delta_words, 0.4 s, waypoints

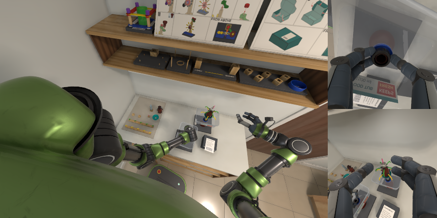R 466 564 323, -19 34 92, 98 12 16, 32, tips 0 -25 145, 12 24 147, -12 24 147. L 192 941 332, 0 100 -1, 11 1 99, 26, tips 0 22 144, 12 -21 146, -12 -22 147. Base. Camera 1060, 0 83 55, 100 0 0

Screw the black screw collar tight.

R right 0 tipaway 0 open 1t500500500i500500500m500500500 L right 1 cw 1 close 13t500501500i500499500m500499500 B500500500
